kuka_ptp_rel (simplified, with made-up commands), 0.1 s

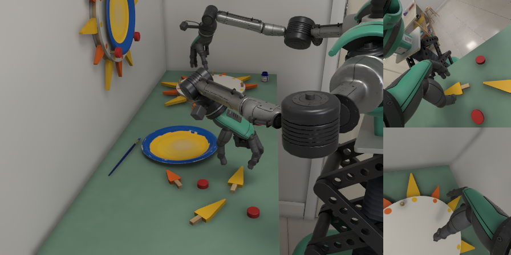R joints 84 18 -47 45 31 -87 52, 720 -250 81, -16 11 -98, 78 -60 -19, 96, tips 15 -12 123, 24 106 124, 6 106 125, -10 40 66, -22 39 60. L joints 87 83 -82 115 115 -108 -126, 319 340 70, 2 0 -100, 95 32 2, 51, tips 15 -14 124, 23 -79 125, 6 -80 126, -10 -40 66, -22 -39 60. Torso joints 192. Base. Camera 18 1131 603, 42 -78 -46, -89 -46 -3

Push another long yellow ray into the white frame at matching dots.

R: PTP_REL {A1 0.03, A2 -0.05, A3 -0.01, A4 -0.10, A5 -0.01, A6 0.03, A7 -0.01}
L: PTP_REL {A1 -1.33, A2 -0.55, A3 -0.77, A4 -0.59, A5 -1.33, A6 1.61, A7 -0.83}
L: GRIP(51.0)
